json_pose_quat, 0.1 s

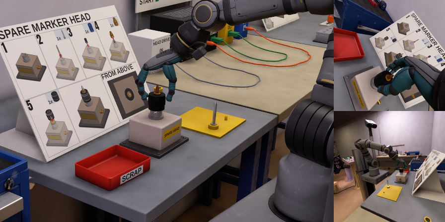R 458 -9 120, 0 0 -100, 86 51 0, 43, tips 13 11 105, 20 67 106, 4 66 105. Base. Camera -309 904 536, 59 -73 -36, -77 -64 5
{"arm": {"position": [0.458, -0.009, 0.120], "rotation": [0.001, 0.494, 0.869, -0.002], "gripper": 0.043, "thumb": [0.013, 0.011, 0.105], "index": [0.020, 0.067, 0.106], "middle": [0.004, 0.066, 0.105]}, "base": [0.000, 0.000, 0.000]}

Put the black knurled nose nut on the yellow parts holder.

{"arm": {"position": [0.458, -0.010, 0.117], "rotation": [0.001, 0.699, 0.715, -0.002], "gripper": 0.044, "index": [0.019, 0.068, 0.106], "middle": [0.005, 0.067, 0.105]}}
